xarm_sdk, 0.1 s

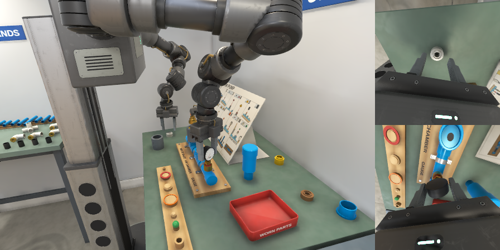R 332 -152 122, 0 0 -100, 82 57 0, 55. L 204 286 48, 0 0 -100, 98 -20 0, 53. Base. Camera 216 -767 491, 8 92 -38, 99 -11 -6
right.set_servo_cartesian([332.1, -152.1, 122.0, -179.9, 0.1, 124.9])
right.set_gripper_position(423)
left.set_servo_cartesian([204.2, 285.6, 47.6, 179.9, 0.0, 78.7])
left.set_gripper_position(407)
base.move(0.0, 0.0, 0.0)

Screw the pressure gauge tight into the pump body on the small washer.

right.set_servo_cartesian([331.9, -152.2, 122.0, -179.9, 0.1, 124.7])
right.set_gripper_position(344)
